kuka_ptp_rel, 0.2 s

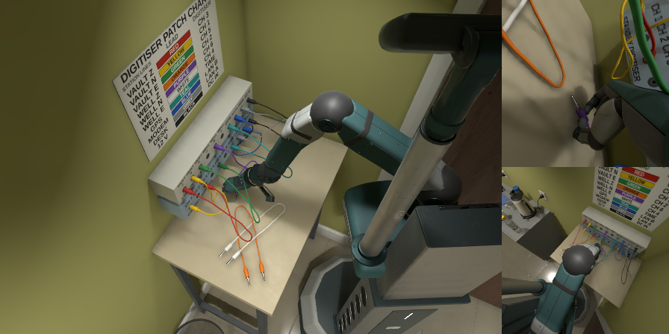R joints -68 53 108 -26 -40, 293 537 854, 45 7 -89, -15 99 1, 4, tips 18 31 107, 19 55 108, 7 45 63. Torso joints 713. Base. Camera -418 452 2004, 57 2 -82, -3 -100 -4

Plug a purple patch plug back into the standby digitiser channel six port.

PTP_REL {A1 0.10, A2 -0.23, A3 1.02, A4 -0.79, A5 -0.07}
GRIP(0.0)
